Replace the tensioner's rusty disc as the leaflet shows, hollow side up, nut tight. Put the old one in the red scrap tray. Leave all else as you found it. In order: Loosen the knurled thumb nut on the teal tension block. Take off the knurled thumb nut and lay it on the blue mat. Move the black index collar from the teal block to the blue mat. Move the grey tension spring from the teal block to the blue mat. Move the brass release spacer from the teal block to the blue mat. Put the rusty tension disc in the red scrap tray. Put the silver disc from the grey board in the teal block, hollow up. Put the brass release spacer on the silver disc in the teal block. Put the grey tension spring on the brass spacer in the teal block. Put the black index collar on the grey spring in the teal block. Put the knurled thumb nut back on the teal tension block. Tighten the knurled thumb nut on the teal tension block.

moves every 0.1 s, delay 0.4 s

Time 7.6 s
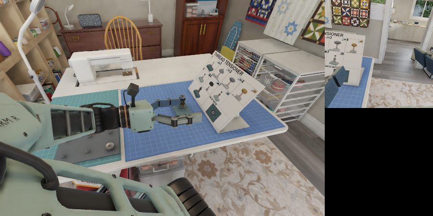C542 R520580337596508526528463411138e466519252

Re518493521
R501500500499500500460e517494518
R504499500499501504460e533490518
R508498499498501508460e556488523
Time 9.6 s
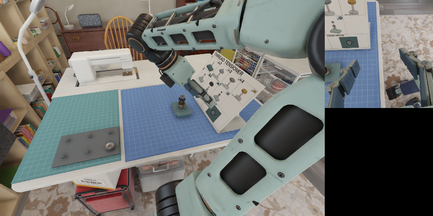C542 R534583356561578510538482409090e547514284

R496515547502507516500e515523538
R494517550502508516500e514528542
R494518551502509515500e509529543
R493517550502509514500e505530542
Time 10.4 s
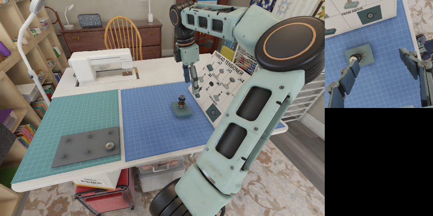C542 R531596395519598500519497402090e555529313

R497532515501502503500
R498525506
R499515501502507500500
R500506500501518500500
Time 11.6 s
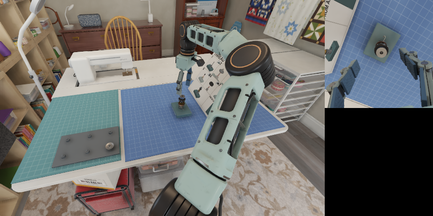C542 R528615417500600500435500424090e552544333

R501500501501552501500
R500499500501553500500e491492498
R499499500501553500500
R501500500501553501500
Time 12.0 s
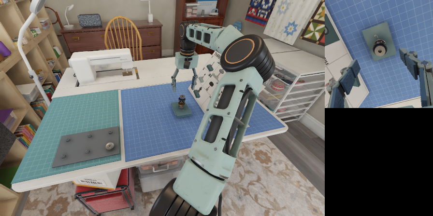C542 R527615417500600500400500493090e548540332

R500499500501552501500
R500500500500552501500e491495499
R500500500500553500500
R501500500501552500500
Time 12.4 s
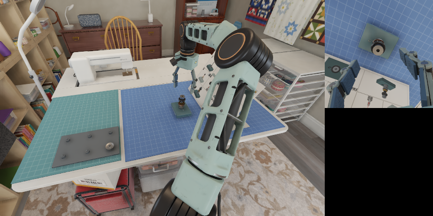C542 R527615417500600500427500568090e544537331

R499499500501552501500e491494498
R500499500501553501500
R500500500501545500500
R499499500500534500500
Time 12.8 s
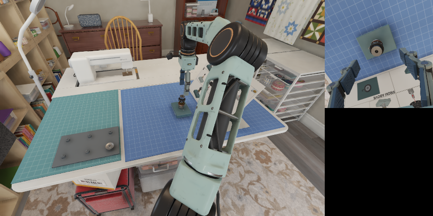C542 R527615417500600500498500600090e539534331

R500500500500521500500e498500500
R501501500500508500500
hold
R500500500500500500500
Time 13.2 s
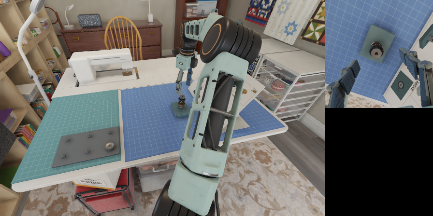C542 R527615417500600500565500576090e534531330

hold
R500500500500500500460
R500501500500501500460
R499504500500504500460
R498509499500508500463
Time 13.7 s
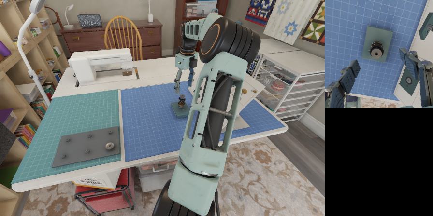C542 R527615417500600500575500567090e534531330

R498513498500511500500
R499515497501512500500
R499517497501511500500
R499517498500508500500
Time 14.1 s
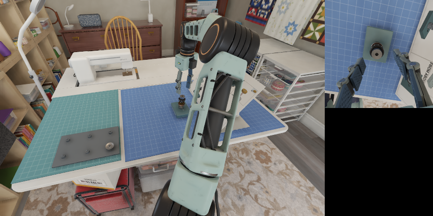C542 R527616417500600500577500563057e534531330

R499514500
R500509500
hold
hold
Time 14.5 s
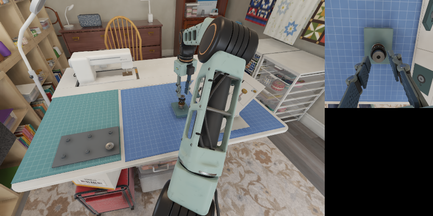C542 R527623416500600500587500549040e533531330

R500500500500500500477
hold
hold
hold
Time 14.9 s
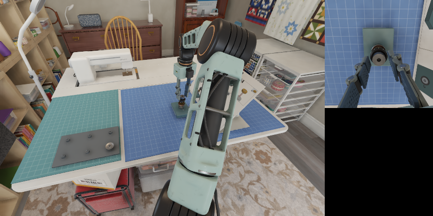C542 R526627416500600500588500548040e533532331

hold
hold
hold
hold
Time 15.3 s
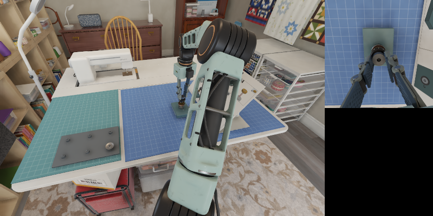C542 R527627416500600500588500548026e533532331

R500500500500489500500
R500500500500476500500e509503500
R500500500500463500500
R500500500499453500500
R500500500499449499490e513507501
R500501500499449499500
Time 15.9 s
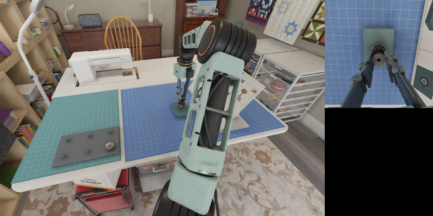C542 R526627416500600500584500554026e533532331

R500501500499448500500
R500501500499448500500e513507501
R500501500499448500500
R500501500499447500500
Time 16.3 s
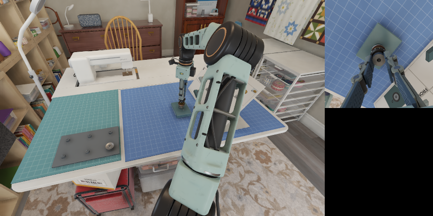C542 R526627416500600500534500594025e538534331

R500501500499449499500e512511503
R500501500499448499500
R500501500498448499500
R500501500498448499500e511512504
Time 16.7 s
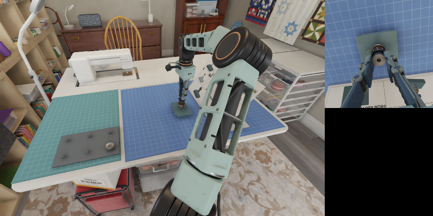C542 R526627416500600501456499590025e543537331

R500502500499448499500
R500502500499448499500
R500502500499448499500e509511503
R500502500499448499500
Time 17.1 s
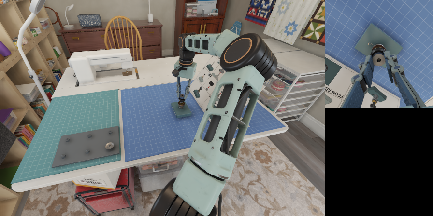C542 R526626416500600501405499532025e548540332

R499502500499448499500e509513504
R499502500499448499500
R499502500499447499500
R499502500499448499500e507512503
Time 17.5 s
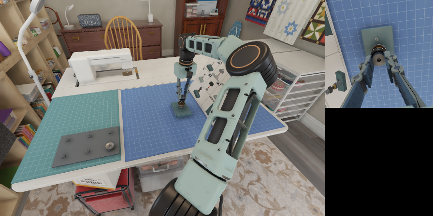C542 R527626416499600500411500455025e553545332

R499502500499448499500
R499502500499448500500
R499502500499448500500e507512503
R499502500499448500500
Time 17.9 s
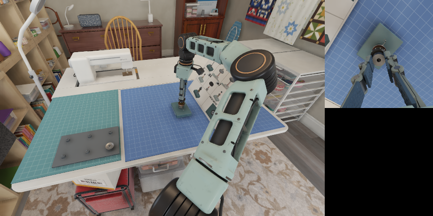C542 R527626416500600500470500405025e557549334

R499502500499447499500e505513504
R499502500499448499500
R499502500498448499500
R499502500498450499500e502511504
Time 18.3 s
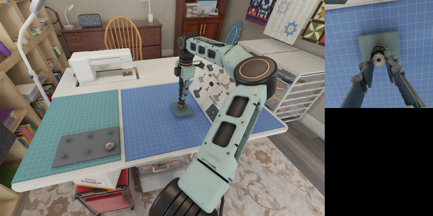C542 R527626416500600501547501412025e560554334

R499502499499458499500
R499502499499470499500
R499503500499484499500
hold
